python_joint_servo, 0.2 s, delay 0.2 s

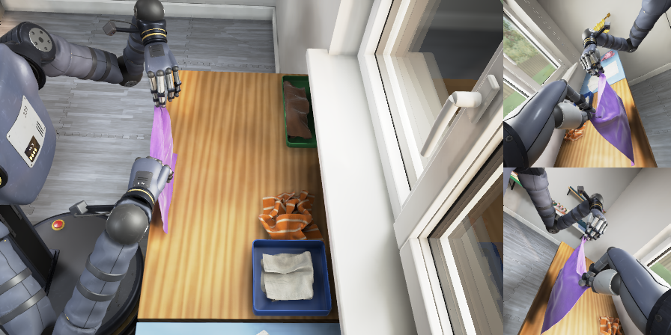R joints 38 40 -17 126 100 -77 -23, 396 -83 992, 4 46 -89, 7 88 46, 0, tips 10 53 122, 20 42 122, 0 56 127, -11 43 119, -27 49 110. L joints 35 32 3 129 -85 95 167, 394 139 1018, 11 -41 -90, -24 87 -43, 0, tips 13 -46 123, 22 -51 126, 9 -54 128, -11 -43 120, -28 -49 109. Torso joints 590. Base. Camera 577 -668 1846, 4 59 -80, 100 0 5
right.servo_j([0.668, 0.693, -0.299, 2.195, 1.753, -1.341, -0.400])
right.gripper.move(0.000)
right.move_thumb(0.010, 0.053, 0.122)
right.move_index(0.020, 0.042, 0.122)
right.move_middle(0.000, 0.056, 0.127)
right.move_ring(-0.011, 0.043, 0.119)
right.move_little(-0.027, 0.049, 0.110)
left.servo_j([0.618, 0.555, 0.045, 2.258, -1.481, 1.660, 2.921])
left.gripper.move(0.000)
left.move_thumb(0.013, -0.046, 0.123)
left.move_index(0.022, -0.051, 0.126)
left.move_middle(0.009, -0.054, 0.128)
left.move_ring(-0.011, -0.043, 0.120)
left.move_little(-0.028, -0.049, 0.109)
torso.move(0.590)
base.move(0.000, 0.000, 0.000)

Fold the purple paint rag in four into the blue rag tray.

right.servo_j([0.598, 0.745, -0.273, 2.343, 1.780, -1.346, -0.353])
right.move_thumb(0.020, 0.083, 0.103)
right.move_index(0.019, 0.028, 0.114)
right.move_middle(0.005, 0.040, 0.119)
right.move_ring(-0.012, 0.043, 0.119)
right.move_little(-0.027, 0.050, 0.110)
left.servo_j([0.556, 0.602, 0.072, 2.359, -1.347, 1.673, 2.922])
left.move_thumb(0.020, -0.081, 0.102)
left.move_index(0.018, -0.027, 0.114)
left.move_middle(0.005, -0.038, 0.119)
base.move(0.000, 0.000, 0.001)
